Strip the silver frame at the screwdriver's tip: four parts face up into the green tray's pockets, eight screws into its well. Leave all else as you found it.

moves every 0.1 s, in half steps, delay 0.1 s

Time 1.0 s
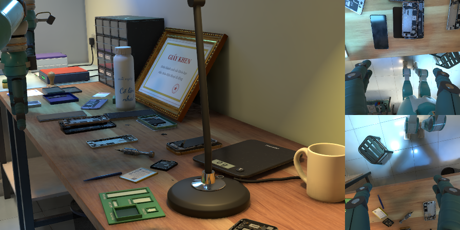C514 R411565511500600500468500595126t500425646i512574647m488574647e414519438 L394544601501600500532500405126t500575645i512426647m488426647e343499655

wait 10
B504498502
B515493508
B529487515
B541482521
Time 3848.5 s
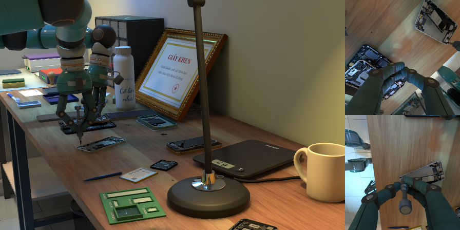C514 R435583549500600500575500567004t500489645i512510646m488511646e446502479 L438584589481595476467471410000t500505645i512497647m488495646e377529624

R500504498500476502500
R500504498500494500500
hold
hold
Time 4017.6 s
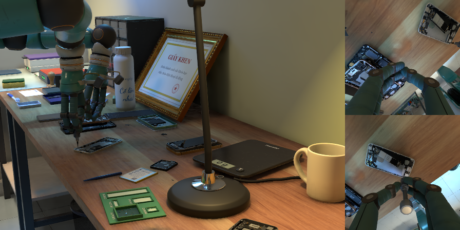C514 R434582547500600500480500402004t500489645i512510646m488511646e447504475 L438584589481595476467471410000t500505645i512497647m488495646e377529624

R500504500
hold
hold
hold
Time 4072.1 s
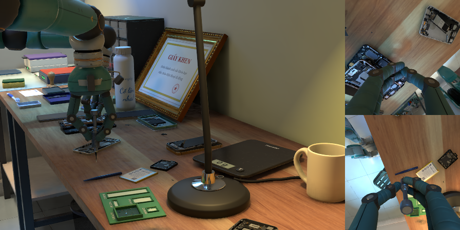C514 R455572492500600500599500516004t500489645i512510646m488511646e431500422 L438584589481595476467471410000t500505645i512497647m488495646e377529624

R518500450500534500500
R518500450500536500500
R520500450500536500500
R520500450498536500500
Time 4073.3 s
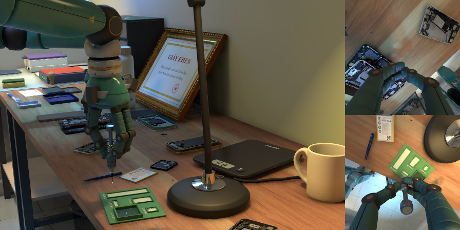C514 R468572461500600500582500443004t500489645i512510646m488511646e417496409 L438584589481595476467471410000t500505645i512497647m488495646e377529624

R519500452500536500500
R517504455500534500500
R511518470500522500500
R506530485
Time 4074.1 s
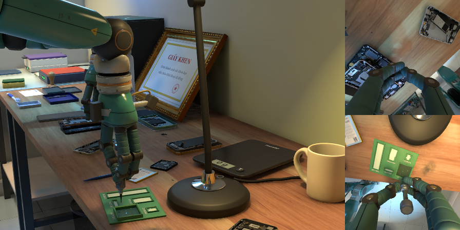C514 R473577449500600500562500421004t500489645i512510646m488511646e415496407 L438584589481595476467471410000t500505645i512497647m488495646e377529624

R498506502
R496514501
R498518500
R500516500
R500512500
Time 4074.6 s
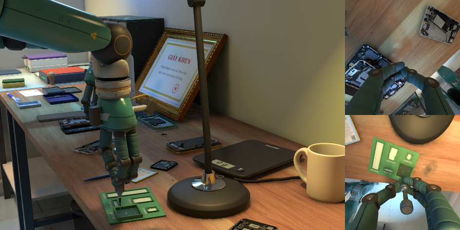C514 R472579449499600500562500421004t500489645i512510646m488511646e416497407 L438584589481595476467471410000t500505645i512497647m488495646e377529624

R500510500
R500508500
hold
R500502500
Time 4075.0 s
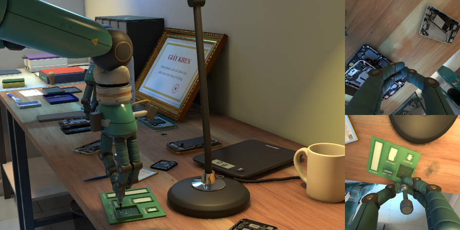C514 R472582449499600500562500421004t500489645i512510646m488511646e416497408 L438584589481595476467471410000t500505645i512497647m488495646e377529624

R500504500
hold
hold
hold
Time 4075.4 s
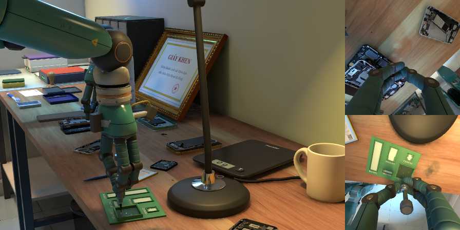C514 R472582449500600500562500421004t500489645i512510646m488511646e416497408 L438584589481595476467471410000t500505645i512497647m488495646e377529624

R500502500
R502500500
R502500502
R503500504
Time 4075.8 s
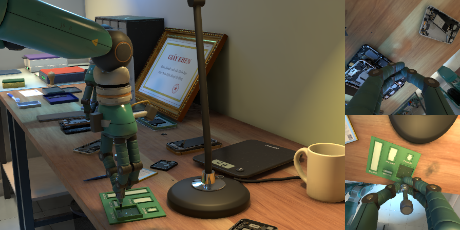C514 R472582449500600500562500421004t500489645i512510646m488511646e416497408 L438584589481595476467471410000t500505645i512497647m488495646e377529624

R503500504
R504498501
hold
R500496502
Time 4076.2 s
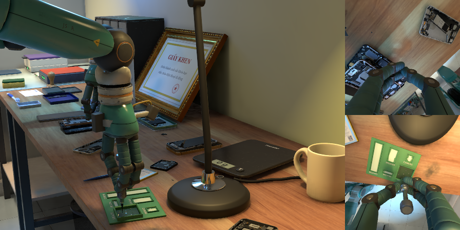C514 R473582450500600500562500421004t500489645i512510646m488511646e417498408 L438584589481595476467471410000t500505645i512497647m488495646e377529624

R500494502
R500492500
R495490497
R491488493
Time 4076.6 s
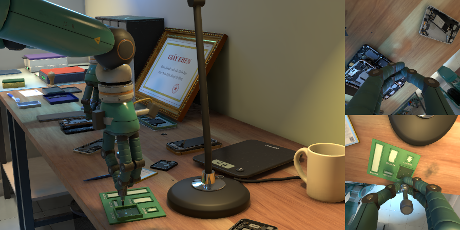C514 R473580450500600500562500421004t500489645i512510646m488511646e416497408 L438584589481595476467471410000t500505645i512497647m488495646e377529624

R486482488
R481480485
R477486484
R477496482500502500500
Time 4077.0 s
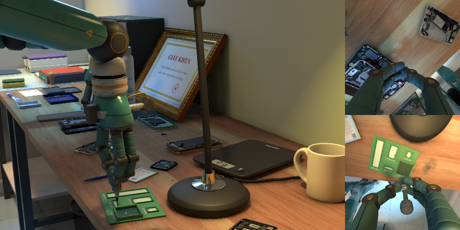C514 R470577447500600500562500421004t500489645i512510646m488511646e412494405 L438584589481595476467471410000t500505645i512497647m488495646e377529624

R484500488
hold
hold
hold
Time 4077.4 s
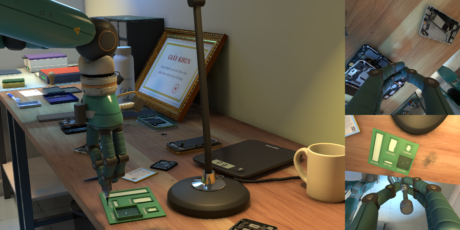C514 R467577446500600500561500421004t500489645i512510646m488511646e410493404 L438584589481595476467471410000t500505645i512497647m488495646e377529624

L504498487504486497500t500503501i500497501m500497501
L506498473506472497500t500521503i500479503m500479503
L507498468506466497500t500538503i500458502m500462503
L507500468506466497500t500540501i500455499m500459500
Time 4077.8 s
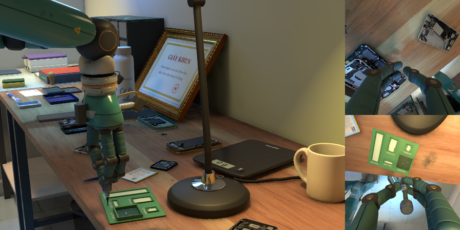C514 R467577446500600500561500421004t500489645i512510646m488511646e410493404 L439584585486596477481474405027t500523648i512479650m488478649e377529624

L507498468507466495500t500528498
L507498468508468497500t500517497m500483497
L507498468506466497500
R500500498 L507500466506466499500
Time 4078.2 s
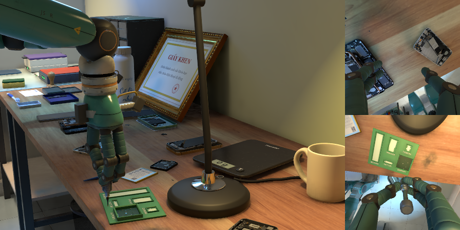C514 R467577446500600500561500421004t500489645i512510646m488511646e410493404 L441583578494598479505479402087t500552646i512448647m488449647e377529624

L507500468508466499500
L507498468508468499500
L507498468508468499500
L509500468506466499500
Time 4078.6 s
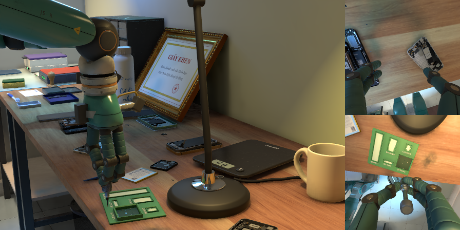C514 R467577445500600500561500421004t500489645i512510646m488511646e410493404 L443583571500599484529485405089t500554645i512447647m488447647e380528621

L509500466506466501500
L507498468508466501500
L507498468508466501500
L507498468507466503500
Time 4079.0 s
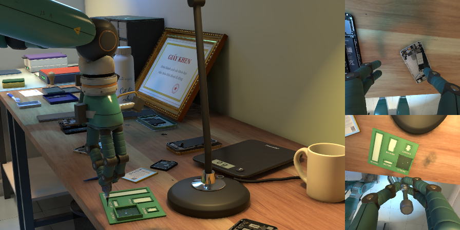C514 R467577445500600500561500421004t500489645i512510646m488511646e410493404 L444583565503599490552490415089t500554645i512447647m488447647e383527616

L509500468507466503500
L509498468509468503500
L509500468507468503500
L509500468507466503500
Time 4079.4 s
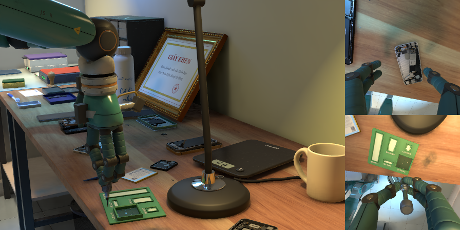C514 R467577445500600500561500421004t500489645i512510646m488511646e410493404 L446583558502600495571495430089t500554645i512447647m488447647e387526608

L509498468507466503500
L507498470507470503500
L503500483505482503500
L501500494
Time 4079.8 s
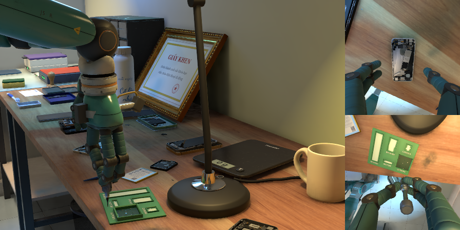C514 R467577445500600500561500421004t500489645i512510646m488511646e410493404 L448583552500600500584500446089t500554645i512447647m488447647e391525601

hold
hold
hold
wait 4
L502518502
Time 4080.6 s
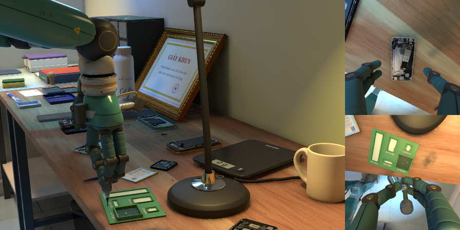C514 R467577445500600500561500421004t500489645i512510646m488511646e410493404 L448583552500600500584500446089t500554645i512447647m488447647e391525601

L503536504500498500500
L502540502
L502530502
L500524500
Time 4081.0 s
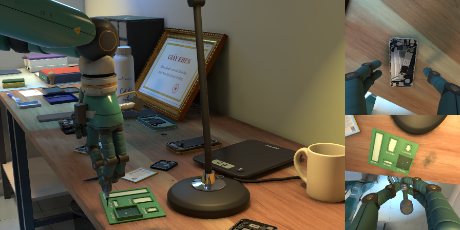C514 R467577445500600500561500421004t500489645i512510646m488511646e410493404 L448590553500600500585500447089t500554645i512447647m488447647e390529600

L500520500
L500512500
hold
hold
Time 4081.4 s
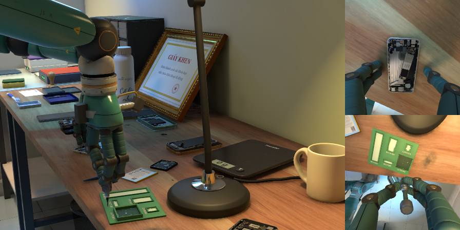C514 R467577445500600500561500421004t500489645i512510646m488511646e410493404 L448593553500600500585500447089t500554645i512447647m488447647e390530600

L500500500
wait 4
L500502500
hold
L500500500
hold
hold
L500498500
L500496500498500500500t500493500i500504500m500504500
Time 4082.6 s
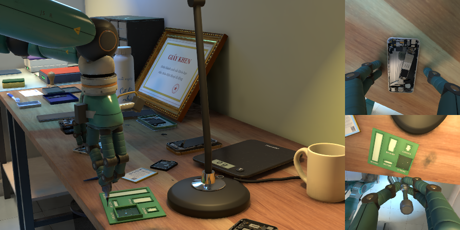C514 R467577445500600500561500421004t500489645i512510646m488511646e410493404 L448593553500600500585500447089t500554645i512447647m488447647e390530600

Lt500485500i500512500m500512500
Lt500487500i500512500m500512500
Lt500493500i500512500m500512500
Lt500497500i500512500m500512500
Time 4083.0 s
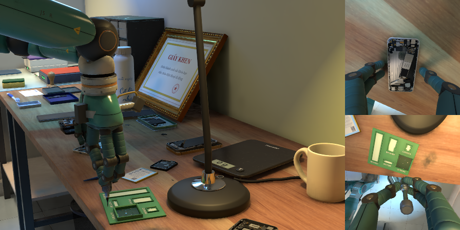C514 R467577445500600500561500421004t500489645i512510646m488511646e410493404 L448592553500600499585500447067t500541645i512457647m488458647e390530600

Lt500498500i500510500m500506500
Lt500496500i500505500m500505500
Lt500499500i500501500m500501500
Lt500496499i500502499m500503499
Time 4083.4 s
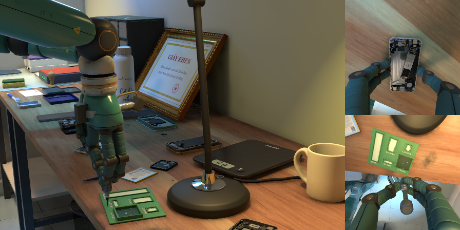C514 R467577445500600500561500421004t500489645i512510646m488511646e410493404 L448592553500600499585500447057t500539645i512466647m488466647e390530600

Lt500495499i500504499m500504499
Lt500494499i500505499m500505499
Lt500494500
Li500505500m500504500
Lt500495500m500504500
Lt500495500i500505500m500505500
Li500505500m500505500
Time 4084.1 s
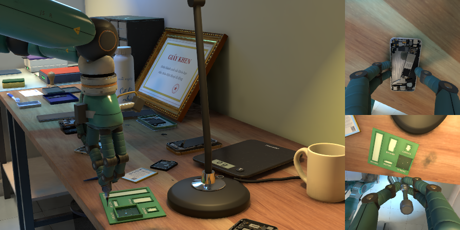C514 R467577445500600500561500421004t500489645i512510646m488511646e410493404 L448592553500600499585499447047t500534645i512470646m488470646e390530600

Lt500495499i500505499
hold
Lt500497500i500502500m500502500
Lt500499500m500501500
Li500500501m500499500
Lt500501500i500499500
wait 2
L503504504500506500500t500499500i500498500m500498500
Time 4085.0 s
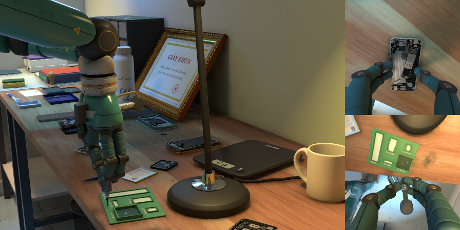C514 R467577445500600500561500421004t500489645i512510646m488511646e410493404 L448592553500600499585500447044t500533645i512472646m488472646e390530600

L508504513500518500500
L513504518500528500500i500500501m500500501
L516504522500532500500m500502500
L515504520500532498500i500502500
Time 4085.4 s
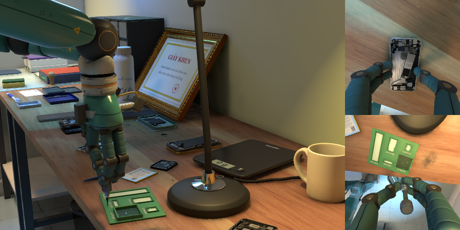C514 R467577445500600500561500421004t500489645i512510646m488511646e410493404 L450592556500600499574500433044t500533645i512472646m488471646e390529600

L518504521500532498500i500501500m500501500
L518504521500532500500
L515502520500532500500
L513502518500530500500t500499500
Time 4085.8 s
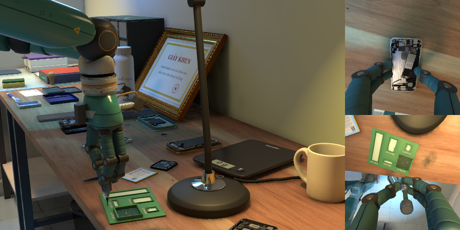C514 R467577445500600500561500421004t500489645i512510646m488511646e410493404 L454592560500600499557500418044t500533645i512472646m488472646e390528600

L515502520500530500500
L512502514500522498500t500500501
L505502507500510498500
Li500500501
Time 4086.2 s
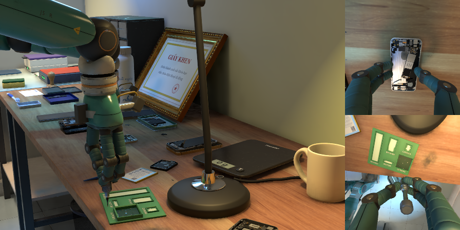C514 R467577445500600500561500421004t500489645i512510646m488511646e410493404 L456591563500600499544499410044t500534646i512472646m488472646e391528599

Lt500500499
hold
L500504500i500499500
L500498500
L500492500
L500480500500500500500i500497500m500497500
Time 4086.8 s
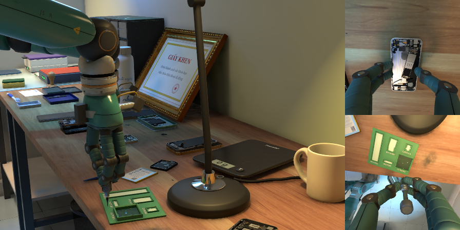C514 R467577445500600500561500421004t500489645i512510646m488511646e410493404 L456591563500600500544499410045t500534645i512472646m488472646e391528599

L500466500t500498500
L502458500
L502472500
hold
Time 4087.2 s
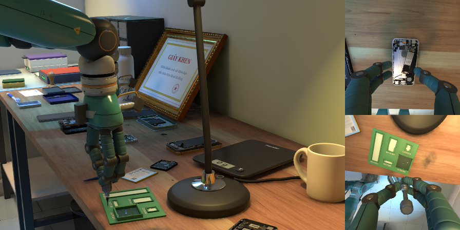C514 R467577445500600500561500421004t500489645i512510646m488511646e410493404 L456584563501600499544499410046t500532645i512470646m488470646e391524600

hold
R500474500 L494492503497486507500
R498448502 L487484508494472511500t500497500i500503500m500502500
R495430509502500502500 L486480510492466513500
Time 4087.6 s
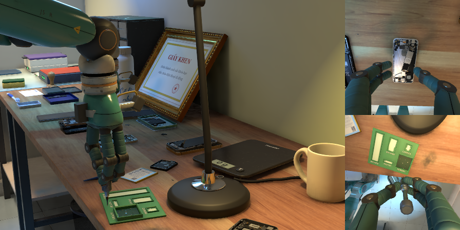C514 R467575445500600500561500421004t500489645i512510646m488511646e409493404 L456583563499600499547499412045t500532645i512470646m488469646e391524600

R491432522505500503500 L484482511492466513500t500498500i500502500
R485456543507502505500 L485482509490468512500t500495499i500504499m500505499
R476486565510502509500 L485482509490468512500t500499500i500501500m500501500
R472500576512502510500 L486482510488466512500t500496500i500503500m500503500
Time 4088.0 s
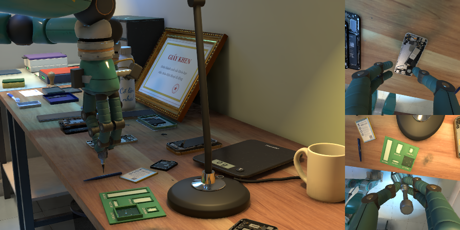C514 R465562450498600503561503420004t500489645i512510646m488511646e408491403 L452579565491599491567499426040t500529645i512472646m488472646e390523603

R472502576514502510500 L484480511487466510500t500502501i500499501m500499501
R470502576514502510500 L484482511487466510500
R470502576514502510500 L484482511487466510500i500498500
R472502574513502508500 L484482511487468508500
